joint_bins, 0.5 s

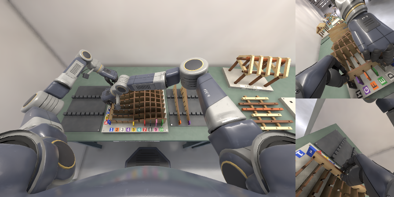R joints -12 82 -107 66 90 -31 -15, 430 237 103, 16 4 -99, -1 100 4, 1, tips 15 39 124, 24 55 125, 6 55 125, -10 43 56, -22 42 51. L joints 40 69 -73 49 101 -87 -85, 557 236 122, -4 -2 -100, 1 100 -2, 0, tips 15 -39 124, 16 -54 126, 7 -45 63, -10 -43 56, -22 -42 51. Torso joints 672. Base. Head 0 57. Camera 104 2 663, 54 0 -84, 0 -100 0

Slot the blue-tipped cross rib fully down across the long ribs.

127 122 127 124 125 132 126 6 127 112 134 130 137 131 128 137 132 128 128 128 128 128 128 127 123 127 125 125 131 124 0 128 128 128 128 128 128 128 128 128 128 128 128 128 128 128 128 128 128 128 128 128
